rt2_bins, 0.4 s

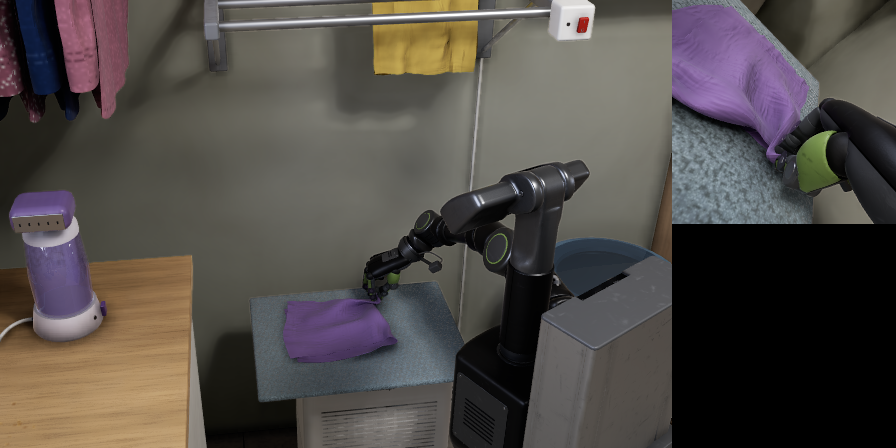R 642 -220 38, 7 4 -100, 59 80 7, 0, tips 15 47 108, 21 61 112, 5 57 111, -12 48 56, -26 45 51. Camera -578 814 1149, 70 -52 -50, -60 -80 -1

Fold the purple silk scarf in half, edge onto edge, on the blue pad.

0 127 127 129 128 128 128 255 125 112 139 129 139 133 128 139 133 128 128 130 128 128 130
